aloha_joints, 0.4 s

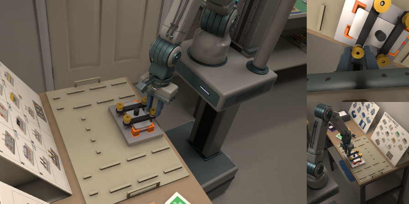R joints -28 25 -5 130 4 25 -3, 411 148 83, 1 0 -100, 38 -92 1, 25. Torso joints 550. Base. Camera 878 690 746, -49 -57 -66, -83 54 14
[-0.480, 0.442, -0.089, 2.262, 0.072, 0.433, -0.056, 0.23, 0.550, 0.000, 0.000, 0.000]

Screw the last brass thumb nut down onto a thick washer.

[-0.672, 0.464, -0.312, 2.269, 0.316, 0.446, 0.625, 0.14, 0.549, 0.000, 0.000, 0.000]
